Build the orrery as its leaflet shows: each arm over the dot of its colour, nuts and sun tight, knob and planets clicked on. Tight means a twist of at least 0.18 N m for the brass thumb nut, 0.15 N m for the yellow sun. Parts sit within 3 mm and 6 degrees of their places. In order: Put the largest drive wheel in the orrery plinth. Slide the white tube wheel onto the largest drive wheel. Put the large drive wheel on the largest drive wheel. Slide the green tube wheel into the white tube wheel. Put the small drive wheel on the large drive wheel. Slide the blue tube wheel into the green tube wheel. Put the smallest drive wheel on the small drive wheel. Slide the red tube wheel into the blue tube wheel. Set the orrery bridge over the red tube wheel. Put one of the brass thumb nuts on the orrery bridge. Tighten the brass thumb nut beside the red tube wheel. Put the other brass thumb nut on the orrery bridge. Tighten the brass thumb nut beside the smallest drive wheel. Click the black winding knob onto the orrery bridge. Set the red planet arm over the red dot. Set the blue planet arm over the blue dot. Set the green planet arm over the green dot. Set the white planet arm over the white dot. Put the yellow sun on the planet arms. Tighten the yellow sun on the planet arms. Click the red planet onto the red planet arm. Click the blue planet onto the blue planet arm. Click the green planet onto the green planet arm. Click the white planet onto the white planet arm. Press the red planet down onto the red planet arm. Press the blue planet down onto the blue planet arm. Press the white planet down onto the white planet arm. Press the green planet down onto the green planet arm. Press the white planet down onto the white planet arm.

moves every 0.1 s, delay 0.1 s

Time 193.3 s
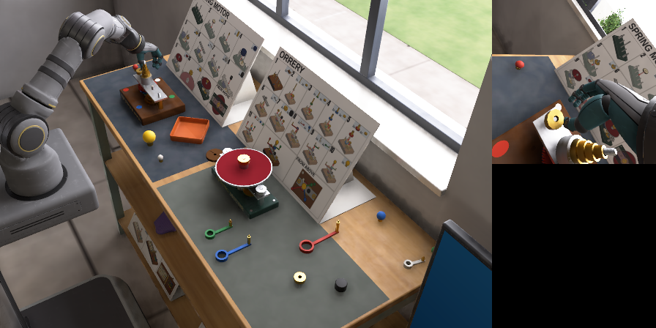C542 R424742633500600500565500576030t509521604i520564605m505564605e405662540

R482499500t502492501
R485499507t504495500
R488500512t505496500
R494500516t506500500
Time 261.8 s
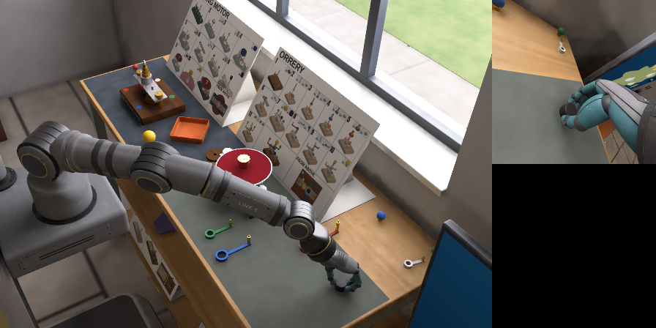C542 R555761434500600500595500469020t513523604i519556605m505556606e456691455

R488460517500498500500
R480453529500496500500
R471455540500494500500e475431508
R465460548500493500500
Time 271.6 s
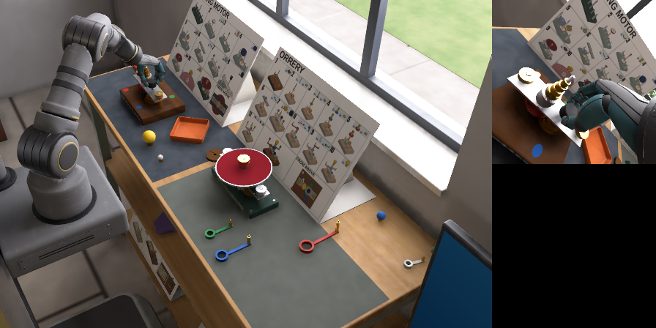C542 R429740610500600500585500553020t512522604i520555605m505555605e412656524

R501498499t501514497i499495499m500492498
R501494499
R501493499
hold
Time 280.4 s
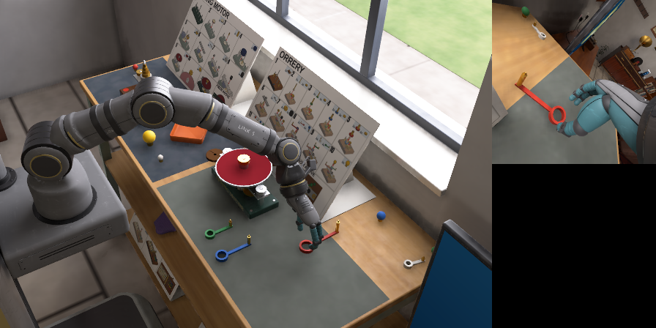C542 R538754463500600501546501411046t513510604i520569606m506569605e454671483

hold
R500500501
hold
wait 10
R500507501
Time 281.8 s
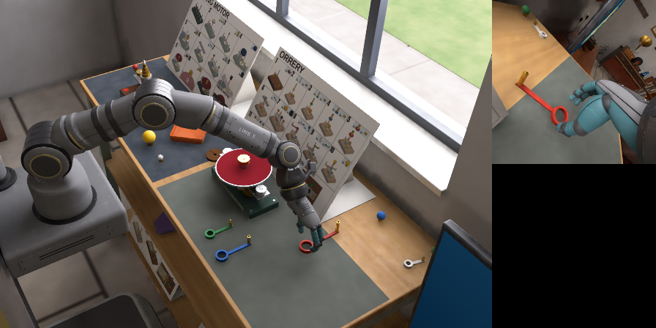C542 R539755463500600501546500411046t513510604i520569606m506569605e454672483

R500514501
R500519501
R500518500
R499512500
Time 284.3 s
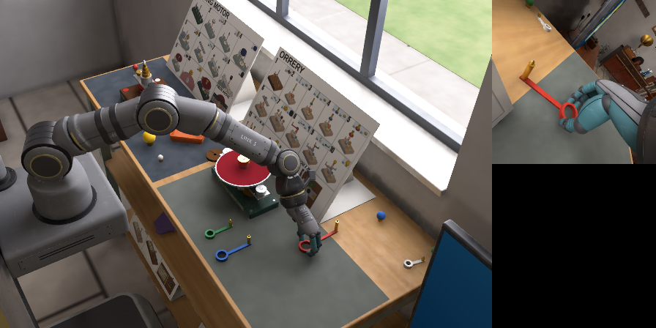C542 R539762463500600501546500411028t513518604i520558605m505560605e456676484

R498460502500499500500e490475495
R495448505500498500500e486467496
R492438512500495500500e480460499
R488435517500493500500
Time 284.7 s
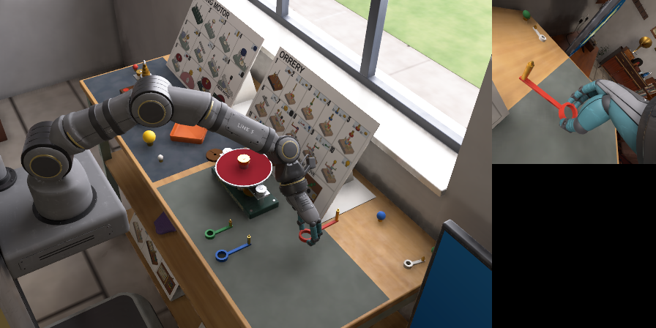C542 R538750464501600500547500412028t513518604i520558605m505560605e453669483

R483436524500490501500
R478439530500488501500
R473444536500485501500
R470449541500483500500
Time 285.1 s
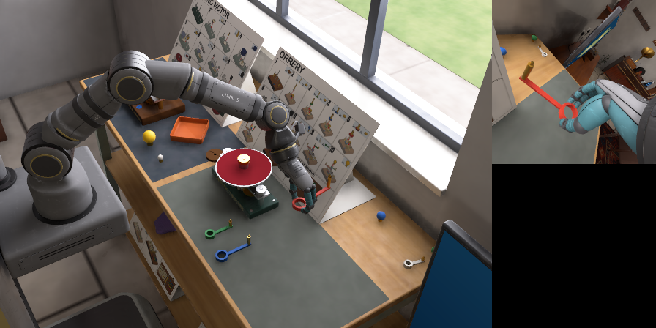C542 R532729471500600500556500417028t513518604i520558605m505560605e444655483

R467455545500481500500
R465460548500480501500
R463465551500479501500
R461470553500478501500
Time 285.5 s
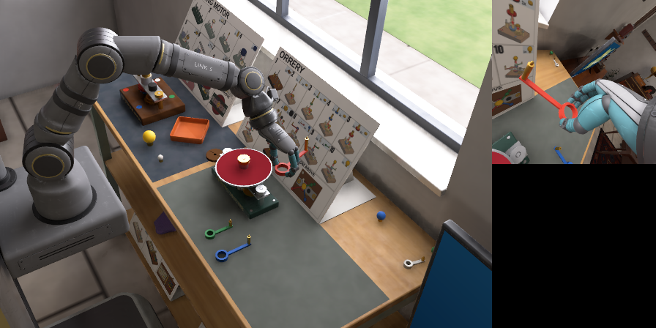C542 R522715485501600500572500431028t513518604i520558605m505559605e430643484

R460474554500477501500
R460478555500477501500
R459481556500476501500
R459485556500476501500
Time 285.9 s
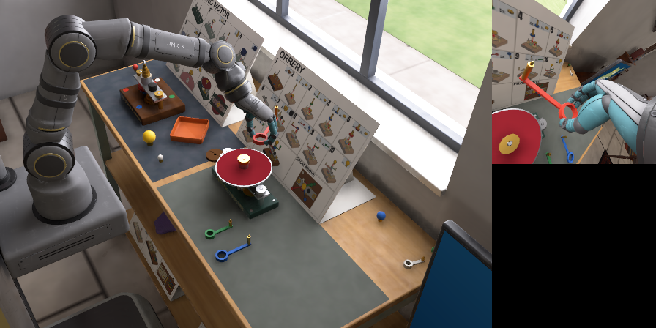C542 R509707503500600500587500451028t513518604i520558605m505560605e417636484

R458487557500476500500
R458490558500476500500
R458492558501476500500
R459494558500476501500
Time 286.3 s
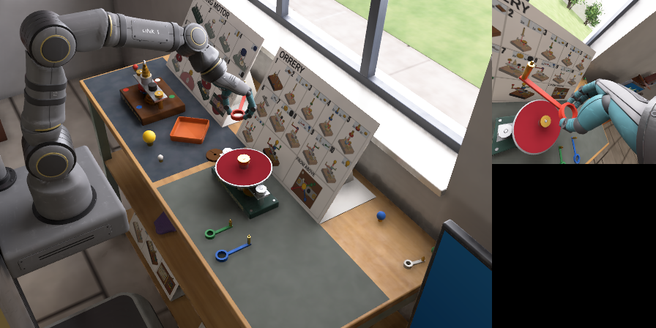C542 R496702521501600500597499476028t513518604i520558605m505559605e407633483

R459496557500475501500
R458497558500475501500
R458499558501475501500
R458500558501476501500
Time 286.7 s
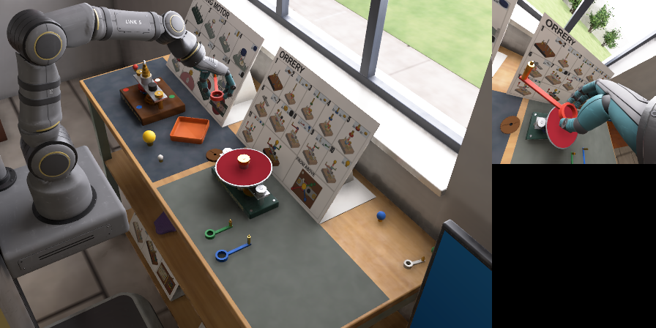C542 R482701539500600499600500503028t513518604i520558605m505559605e402632483

R458502558501476500500
R458504558500476500500
R458505557500475500500
R458507557500475501500
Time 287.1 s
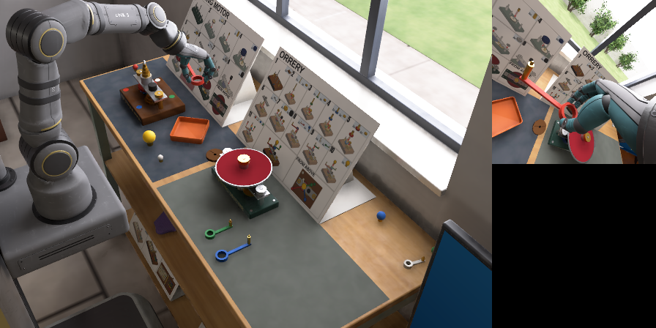C542 R469702558500600500596500529028t513518604i520558605m505559605e402633485

R459508557501475501500
R459509557501476501500
R459510557501476500500
R459512557501476500500e519510524
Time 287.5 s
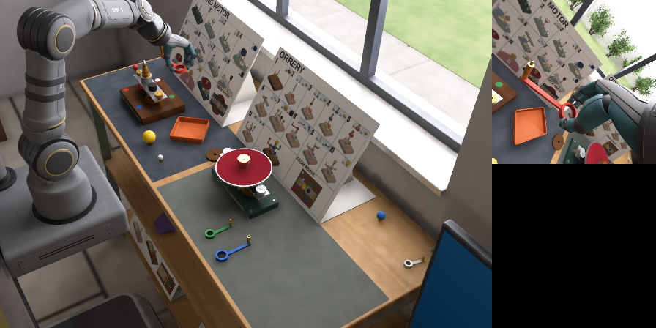C542 R455705576500600500584500554028t513518604i520558605m505559605e405634490

R458514556500476500500
R459515556500476500500
R459517555501476501500
R460519555501476501500
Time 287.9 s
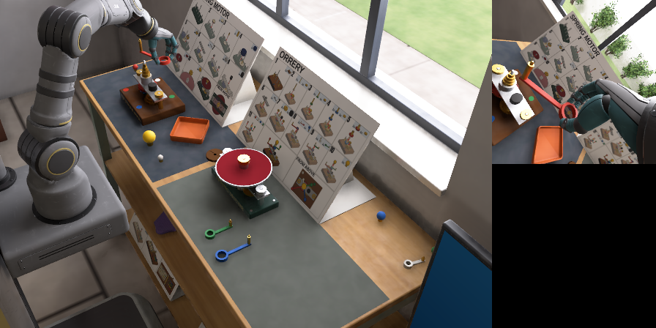C542 R442709595500600499567501574028t513518604i520558605m505559605e411638499

R460522554501477501500
R462526553501478500500
R466533547501480500500
R473539538501483500500
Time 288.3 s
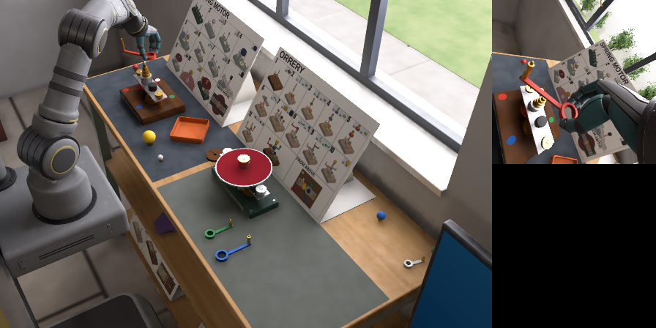C542 R429716612500600499546501589028t513518604i520558605m505559605e416645511

R483540524501489500500
R492536512
R498524503
R500513500
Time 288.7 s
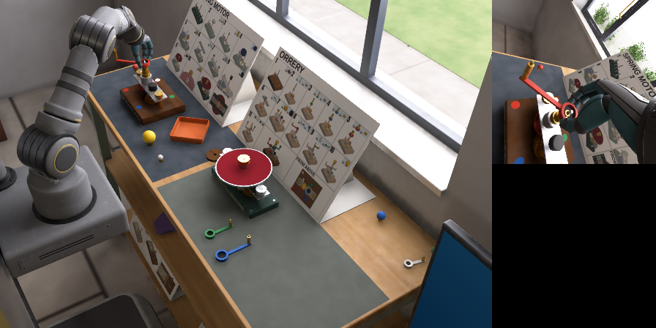C542 R423728620500600499535501594028t513518604i520558605m505559605e417654520

hold
hold
hold
R501499499
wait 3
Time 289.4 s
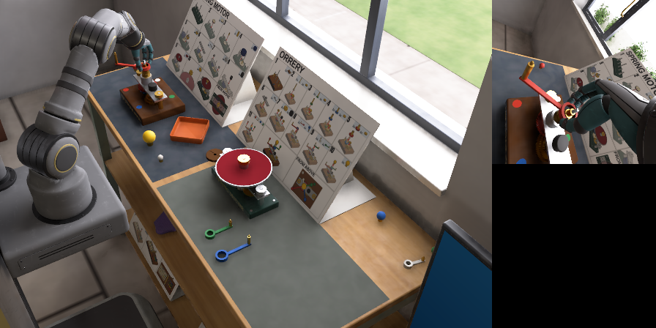C542 R423731620500600500535500594028t513518604i520558605m505559605e417655521

hold
hold
R501499499
hold
hold
R501499499
R501499499
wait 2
R501501499500499500500
R501506499500498500500
R501510499
R501512499
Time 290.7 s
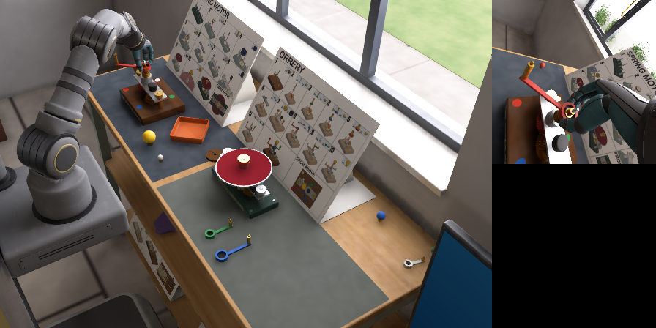C542 R423731620500600500534500594028t513518604i520558605m505559605e417655521

R500510499500492500500
R500507499500481500500
hold
R502502499500500500500
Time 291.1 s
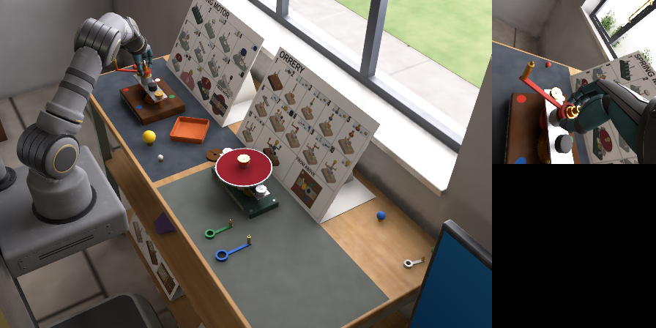C542 R423735620500600500523500597028t513518604i520558605m505559605e419657522

R501501500500521501500
R500500500500534500500
hold
R501499499501504500500
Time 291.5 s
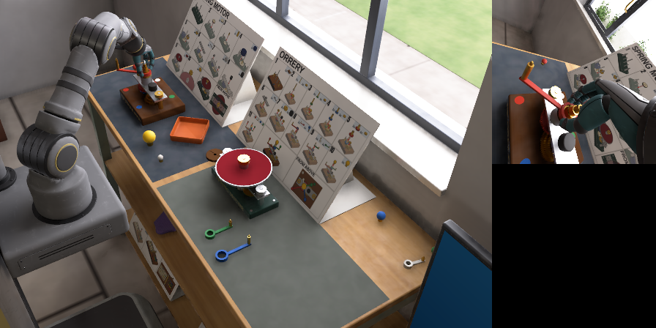C542 R423736620500600499541501591028t513518604i520558605m505559605e416657523

R501501499501488500500
R501503499501485500500
R501504500
hold
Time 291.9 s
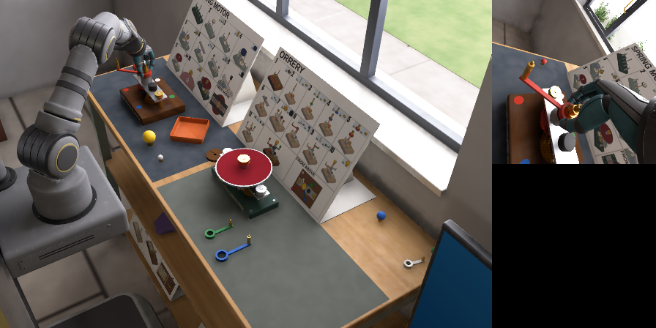C542 R423736620500600500535500594028t513518604i520558605m505559605e416656523

R501501499500499500500
R501499499
hold
hold
R500500499
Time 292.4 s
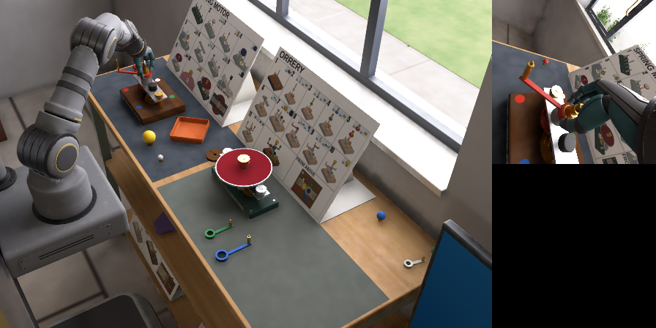C542 R423737620500600500533500594028t513518604i520558605m505559605e417657523

R500501499500499501500
hold
Rt500510498i499495499m501496498
Rt500503500i500498500m500498500
Rt500499500i500501500m500501500
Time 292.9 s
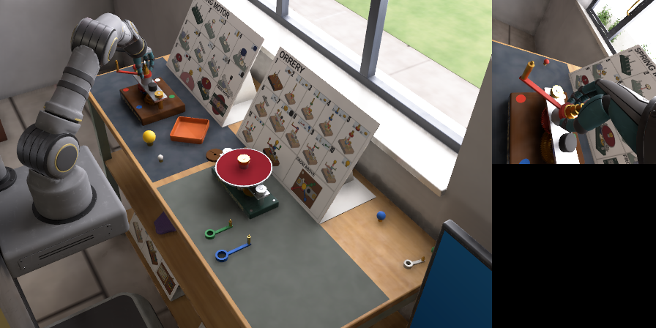C542 R423737620499600500532500595029t513518604i520558605m505560605e417657523

Rt500499500i500501500m499501500
Rt500499500i500502500m500502500
Rt500498500i500502500m500503500
Rt501496500i500506500m500505500
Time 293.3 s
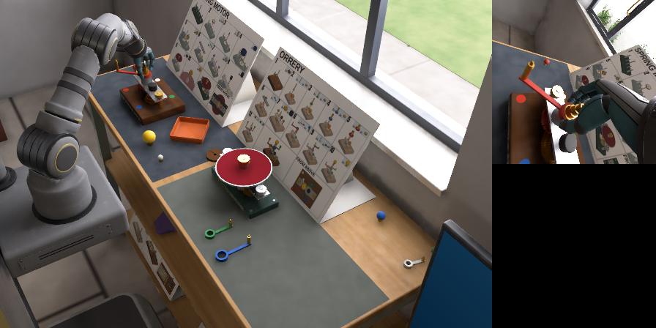C542 R423737620499600500532500595032t512515604i520560606m505561605e417657523

Rm500504500
Rt500498500
hold
hold
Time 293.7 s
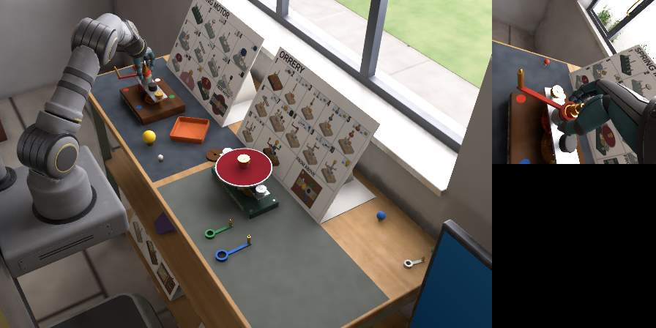C542 R423737620499600500532500595041t513512604i520566606m505566605e417657523

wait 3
R501489499
R502477498500501500500i500501500
R507462491500505500500
R512453483500510500500
R518456472500516500500
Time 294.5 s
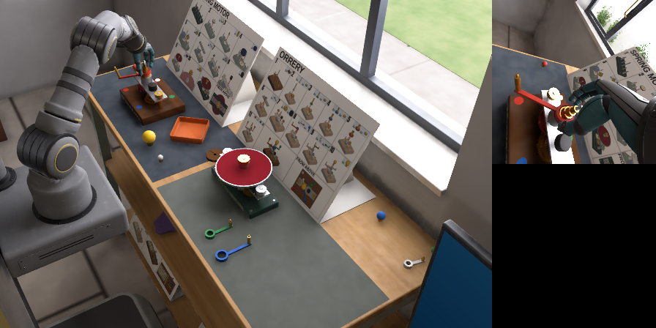C542 R423732620499600500534500594042t512512604i520566606m505566605e417655521

R522464465500521500500
R526476460500524500500
R527483459500525500500
R527489457499525500500
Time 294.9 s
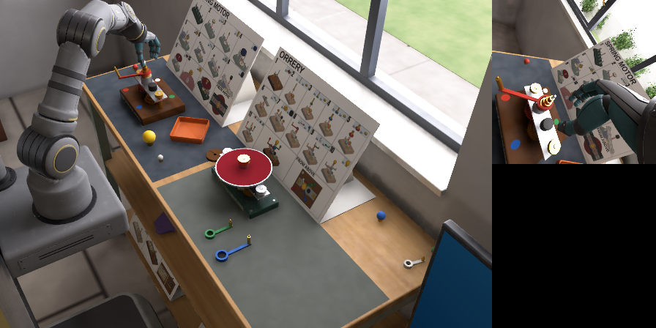C542 R429720610499600500552500586042t512512604i520567606m505566605e413646512

R526492457499525500500
R525495457499526500500
R525497457499526500500
R524499457500526500500
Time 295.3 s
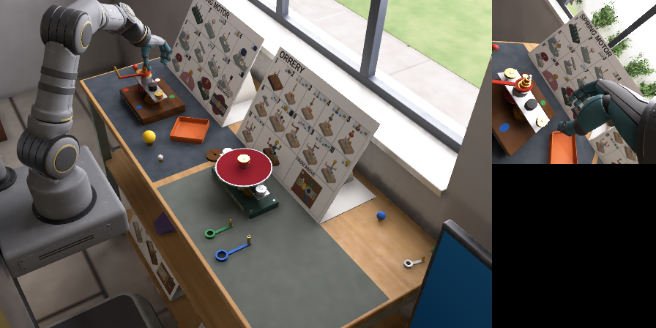C542 R438717597499600500573500568042t512512604i520567606m505566605e409640505

R524500457500525499500
R524502457500525499500
R523503457499525500500
R523504456499525500500
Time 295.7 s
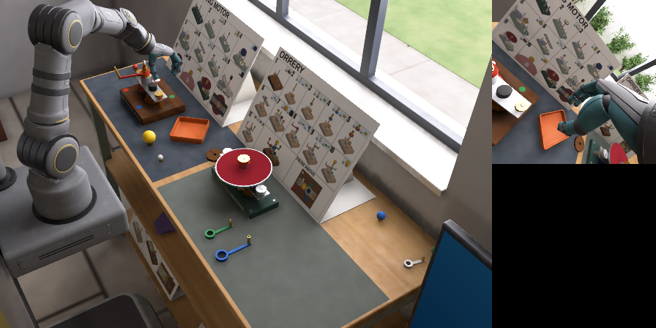C542 R445717583500600501589500545042t512512604i520567606m505566605e406637499

R522504456499525500500
R522505456500525500500
R521505456500525500500
R521507456500525500500
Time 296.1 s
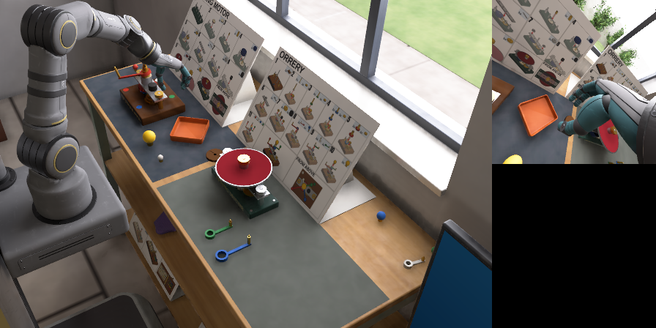C542 R452718570500600501598500519042t512512604i520567606m505566605e404635495

R520507455499525500500
R520508456499525500500
R519508455499526500500
R519509455500526500500
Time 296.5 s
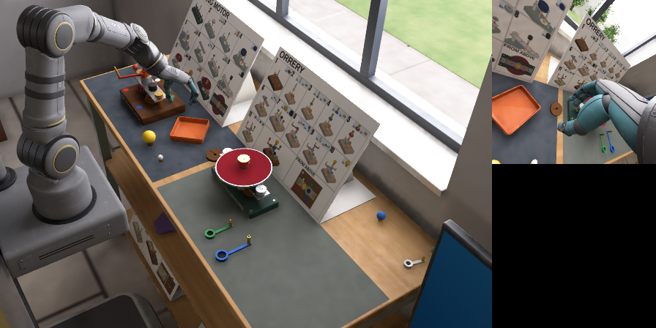C542 R459720556500600501600500492042t512512604i520567606m505566605e404634493

R519509455500526500500
R518510455500525500500
R518510455499525500500
R517510455499525500500
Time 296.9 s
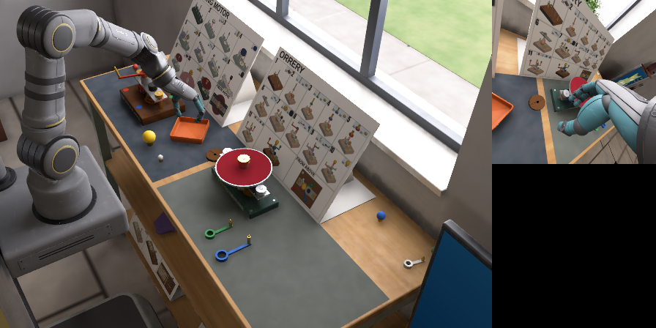C542 R464723541500600501593500464042t512512604i520567606m505566605e404634491

R517511455499525500500
R516511454500525500500
R516512454500525500500
R515512453500525500500
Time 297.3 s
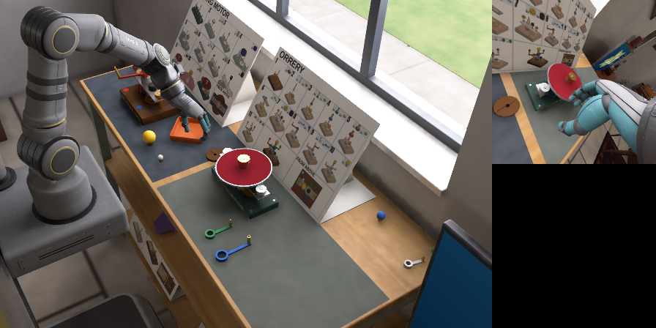C542 R470727527500600500580500440042t512512604i520567606m505566605e406634491

R515513454500525500500
R514513454500525500500
R514513454500525500500
R514514453499525500500
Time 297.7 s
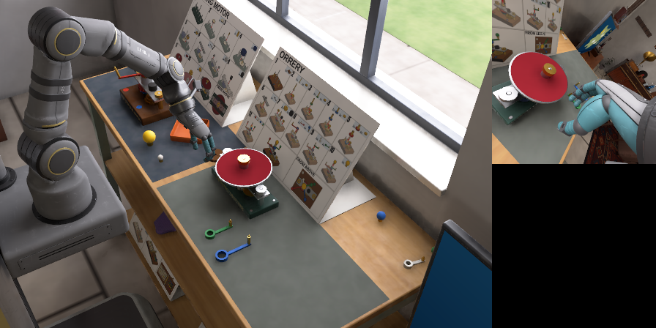C542 R474731512500600501560501420042t512512604i520567606m505566605e410635491

R513514453499525500500
R513515453499525500500
R512515453500525500500
R512516453500525500500e523509498
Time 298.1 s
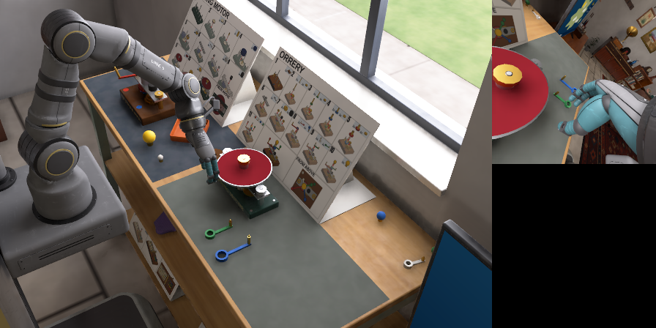C542 R479735497500600500536500407042t512512604i520567606m505566605e415637492

R511516452500525500500
R511517452500525500500
R510518452500525500500
R510519452500525500500
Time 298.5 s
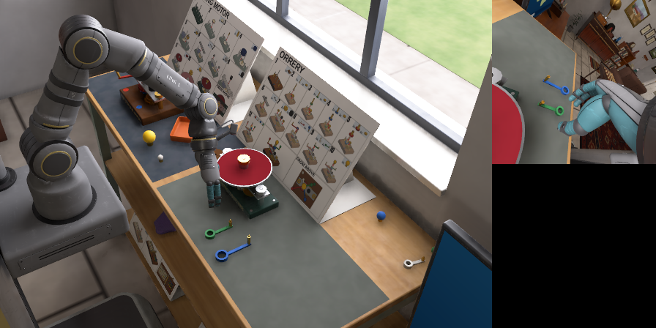C542 R482741482500600500509500400042t512512604i520567606m505566605e423640492

R509520452500525500500
R509522452499525500500
R508523455499524500500
R506524462499520499500
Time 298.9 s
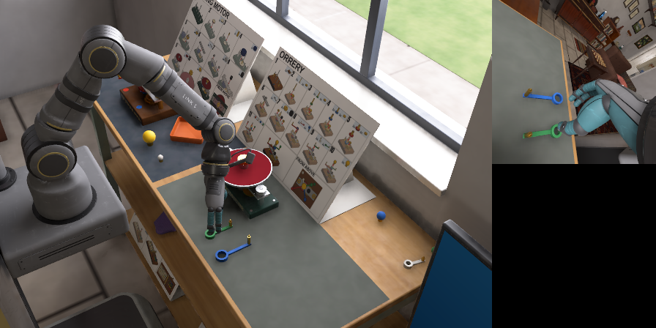C542 R485747467500600501481500402042t512512604i520567606m505566605e432645491

R504522472500515499500
R502515483
R501508491
hold
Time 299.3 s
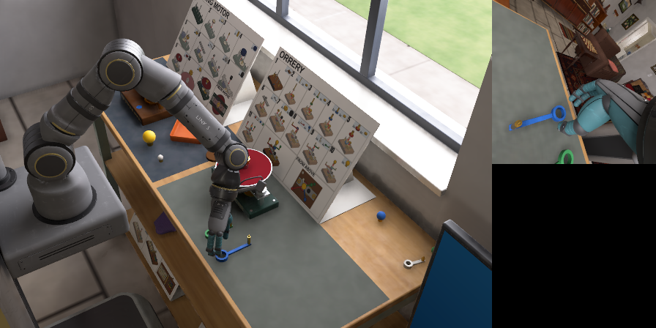C542 R487754457500600500462500407042t512512604i520567606m505566605e440651489

hold
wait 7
R500500501
hold
hold
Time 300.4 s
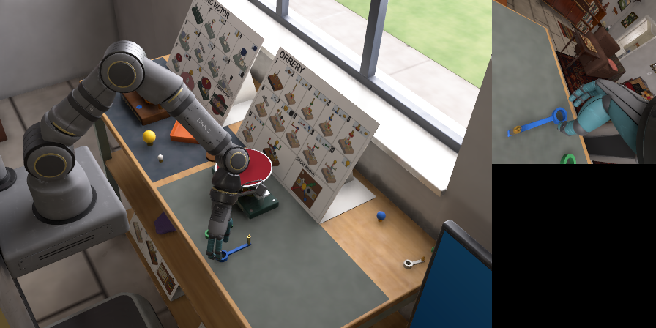C542 R487755456501600500462500408042t512512604i520567606m505566605e440652488

hold
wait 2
R501507500
R501514500
R501519500
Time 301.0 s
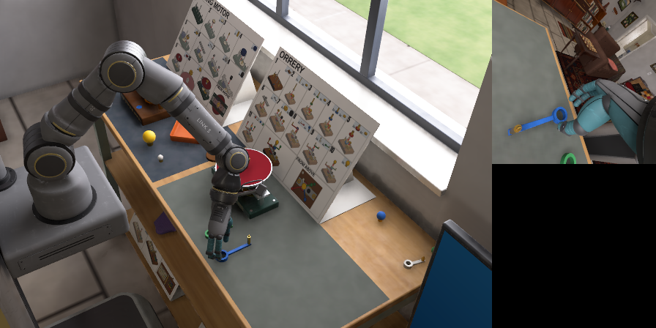C542 R487755456501600500462500408042t512512604i520567606m505566605e440652489

R500518500
R500512500
hold
R500502500
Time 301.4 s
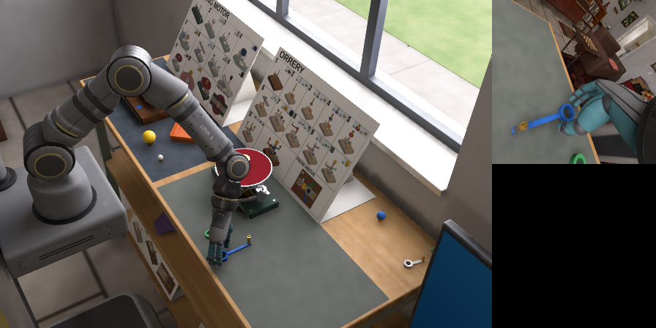C542 R487761456500600500462500408042t512512604i520567606m505566605e443655489

hold
Rt500503500i500497500m501497500
Rt500505500i500495500m501495500
Rt500505500i500494500m500495500
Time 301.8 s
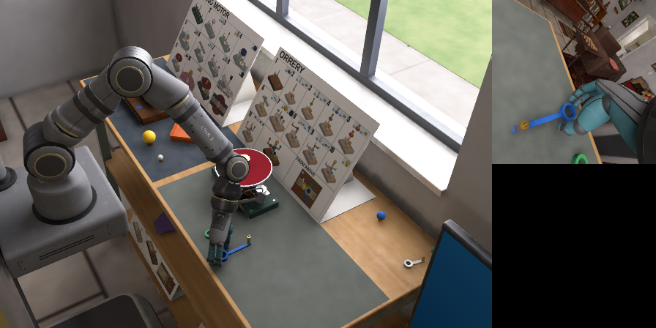C542 R487762456501600500462500408039t512513604i520565606m505565605e443656490

Rt500505500i500494500m500495500
Rt500504500i500494500m500495500
Rt500504500i500494500m500495500
Rt500504500i500493500m500495500
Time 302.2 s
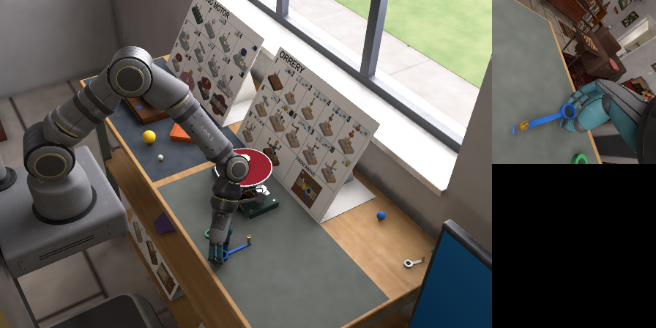C542 R487762456501600500462500408027t513518605i520558606m506558605e443656490

Rt500501500i499498500m500499500
Rt501506499i499497499m500498499
Rt501512497i499495498m500496498
Rt501515496i499492497m500494497
hold
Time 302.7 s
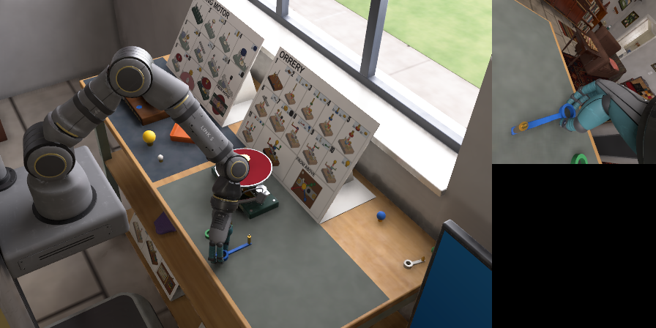C542 R487762456501600500462500408025t513519605i520556606m505556605e443656490

Rt501514497i499491498m499493498
hold
hold
hold
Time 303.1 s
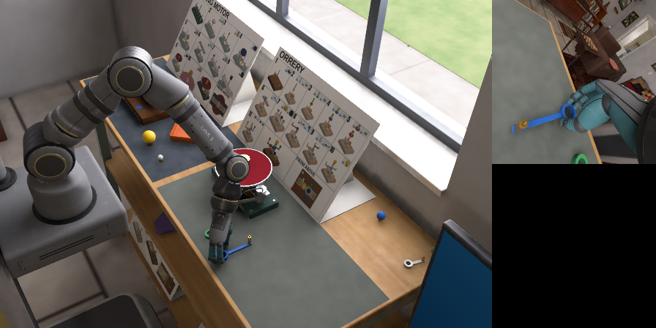C542 R487762456501600500462500408023t512519604i521556606m505556605e443656490

hold
R500489501
R499478503500498500500
R496462511500493500500
R493454519500487500500e466467497
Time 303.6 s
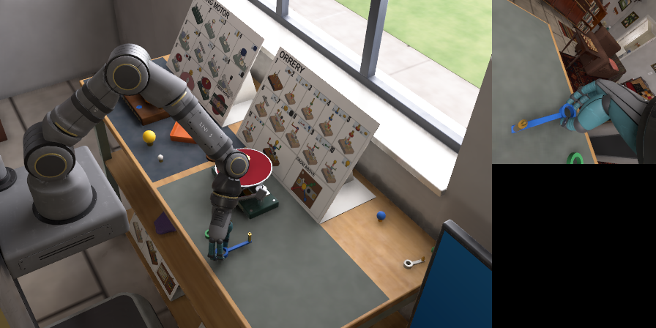C542 R487759456501600500462500408023t512519604i521555606m505555605e442654489

R489454528500481500500
R487459533500477501500
R486467535500475501500
R486472537500475501500
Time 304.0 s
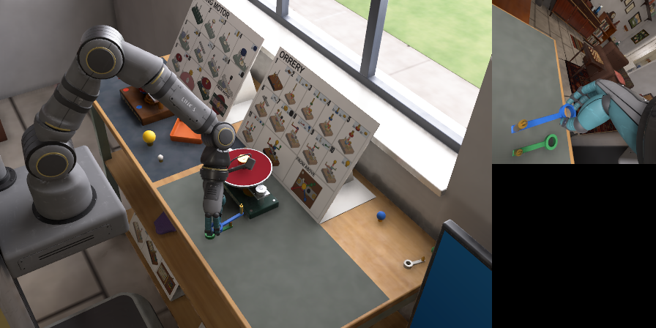C542 R484744465501600500482500402023t512519604i521555606m505555605e430644489

R486476537500475500500
R486478537500475500500
R486481537500474500500
R486482536500474501500
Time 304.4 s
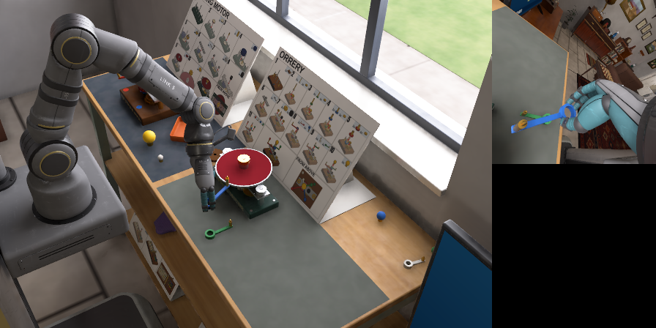C542 R479736477501600500510500401023t512519604i521555606m505555605e418637488

R486484536500474501500
R487485536500475501500
R487486537500475500500
R487487537500475500500
